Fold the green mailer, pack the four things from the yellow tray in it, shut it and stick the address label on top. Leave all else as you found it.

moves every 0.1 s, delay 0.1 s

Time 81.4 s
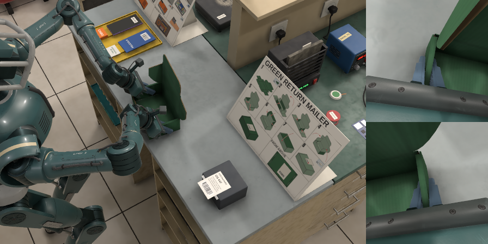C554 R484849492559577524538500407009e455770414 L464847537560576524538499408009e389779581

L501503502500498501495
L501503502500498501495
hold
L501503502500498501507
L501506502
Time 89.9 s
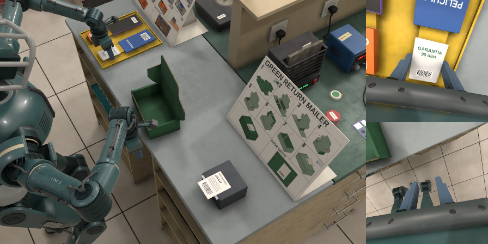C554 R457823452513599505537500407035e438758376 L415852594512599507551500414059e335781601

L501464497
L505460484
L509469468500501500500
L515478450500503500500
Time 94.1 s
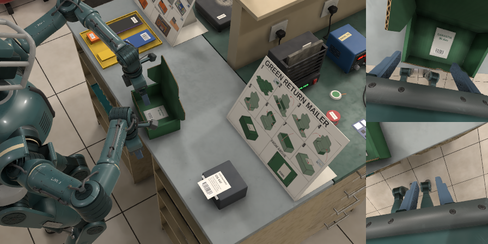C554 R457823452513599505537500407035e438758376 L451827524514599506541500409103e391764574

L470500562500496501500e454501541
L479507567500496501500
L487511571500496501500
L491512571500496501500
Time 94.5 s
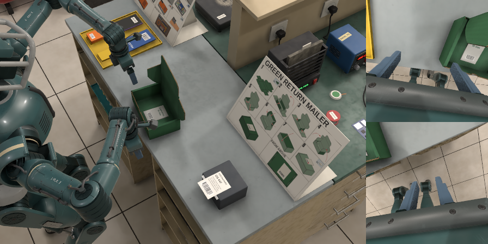C554 R457823452513599505537500407035e438758376 L441829551513599506546499411103e372767590

L494512571500496500500e467513519
L494512571501496500500e472511514
L495510571501496500500e476510511
L495509572500496500500e479511509
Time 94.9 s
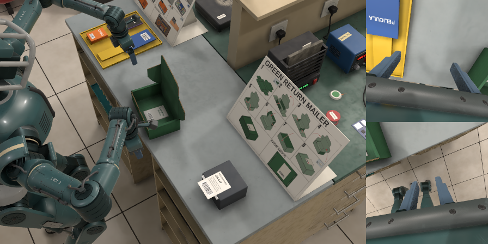C554 R457823452513599505537500407035e438758376 L439834580512599507551500414103e360772596

L494507572500497500500e486508506
L493506567501497501500
L495503542501498500500
L498501516
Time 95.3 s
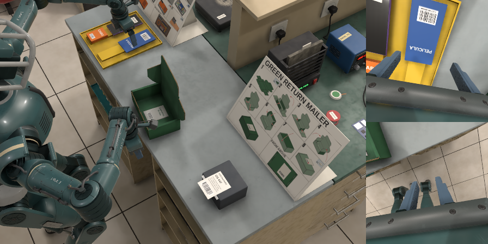C554 R457823452513599505537500407035e438758376 L436836606511599507554500416103e355775598

hold
L501499499
L502502500500500500497
L509512506
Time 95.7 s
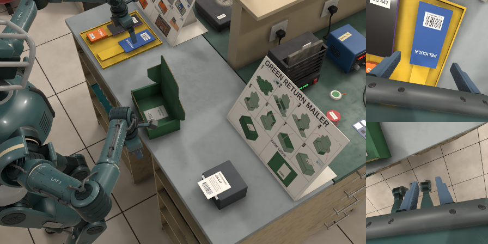C554 R457823452513599505537500407035e438758376 L437836606512599507554500416103e355776598

L516523511500500500497
L518528512500500500497
L515527510
L509524506
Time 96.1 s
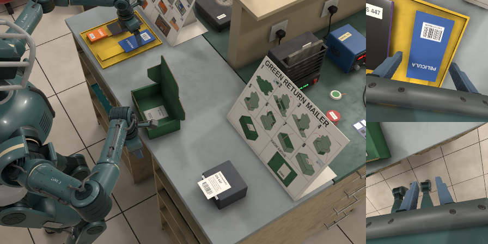C554 R457823452513599505537500407035e438758376 L443846611512599507554499416097e363780596

L505521503
L502513501
hold
hold
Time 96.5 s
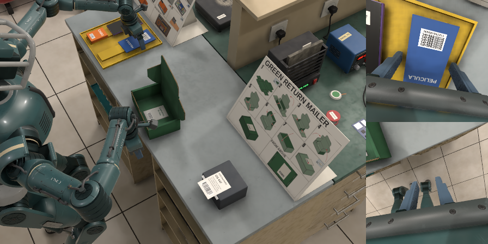C554 R457823452513599505537500407035e438758376 L444852611512599507554500416097e365783596

L500499500500500500497
hold
L500500500500500500497
L500500500500500500497
hold
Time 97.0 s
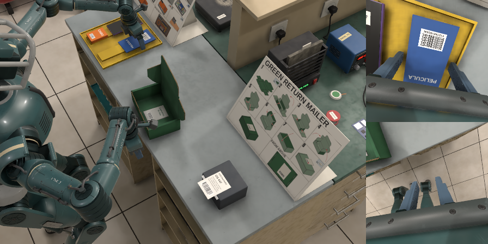C554 R457823452513599505537500407035e438758376 L444852611512599507554500416094e365783596

L500500500500500500497
L500500500
L500500500500500500497
hold
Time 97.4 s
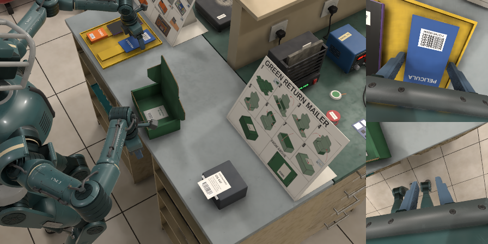C554 R457823452513599505537500407035e438758376 L444852612512599507554500416085e365783596

L500500500500500500497
hold
L500500500500500500497
hold
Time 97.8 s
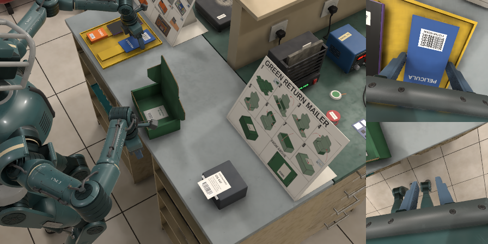C554 R457823452513599505537500407035e438758376 L444852612512599507554500416079e365783596

L500500500500500500497
hold
L500500500500500500497
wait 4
L500481500e498490500
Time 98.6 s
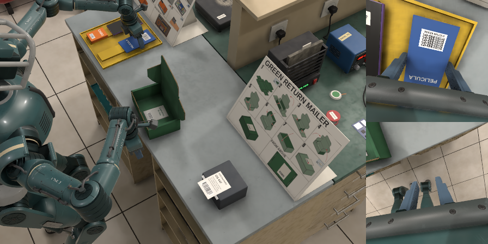C554 R457823452513599505537500407035e438758376 L444852612512599507554500416077e365783596

L499463497500499500500e496481500
L498461483500492500500
L497474465500484500500
L497484446500477500500
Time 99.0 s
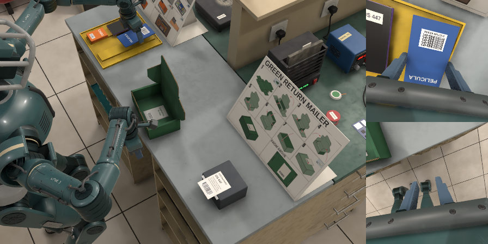C554 R457823452513599505537500407035e438758376 L444840607511599508560500420077e363776596

L495489435500473500500
L494491429500472500500e510486493
L493490429500472500500e516484490
L493489429499473500500e522484486
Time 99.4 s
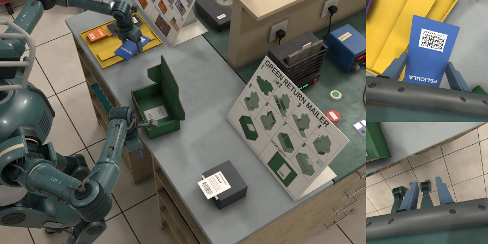C554 R457823452513599505537500407035e438758376 L442835580508599512585500448077e366770593

L494489430499474500500e525484483
L496489429499475500500e531485478
L499489428499475500500e535485473
L503490428499476500500e539486466
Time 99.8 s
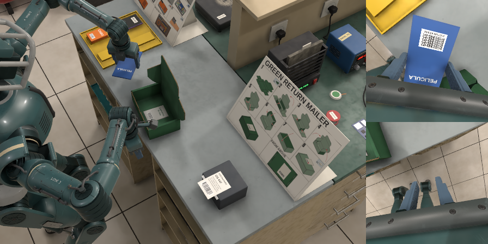C554 R457823452513599505537500407035e438758376 L439830551503599514598500481077e379764585

L509492430499478500500e541489460
L518494432499479500500e542492453
L527498437499480500500
L540501450499481500500
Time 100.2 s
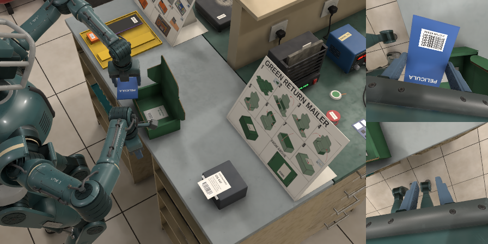C554 R457823452513599505537500407035e438758376 L444827523498599514599500513077e396760566

L549505467499482500500
L549511486500486500500
L541516500500491499500
L524512506
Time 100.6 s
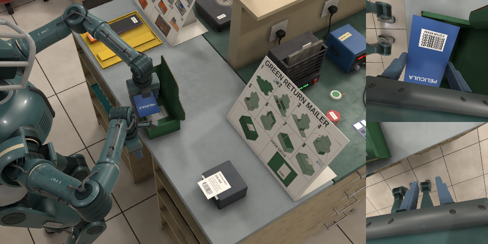C554 R457823452513599505537500407035e438758376 L463830511494599513594501535077e407767548

L509505505500499499500
L502501503
hold
L501503502
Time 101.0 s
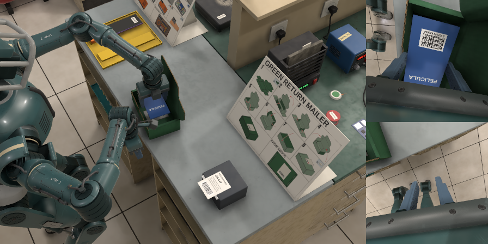C554 R457823452513599505537500407035e438758376 L467833512495599513593500537077e408769547

L501515502
L501530502e503512500
L501539501e503515499
L500539500
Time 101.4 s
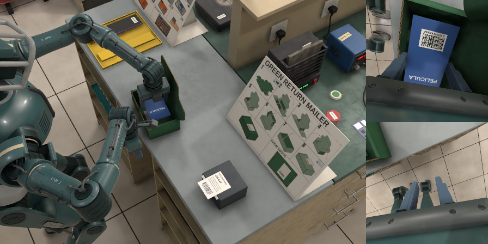C554 R457823452513599505537500407035e438758376 L467841513495599513593500537077e409773547

L500532500
L501522500500499500507
L501511500
L500504500
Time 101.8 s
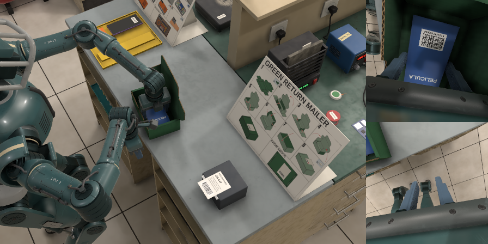C554 R457823452513599505537500407035e438758376 L467852512495599513593500538084e410778546

L500504501
hold
hold
L499484501
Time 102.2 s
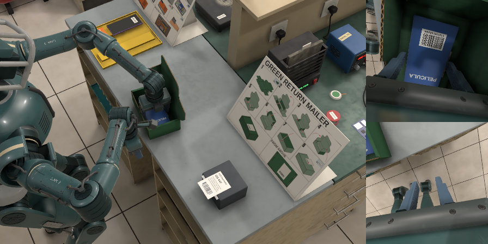C554 R457823452513599505537500407035e438758376 L467852512496599513593499538084e410778547

L499464501500501501514
L496452502500502500500
L488456504500504500500e490472512
L471467514500509500500e481472530
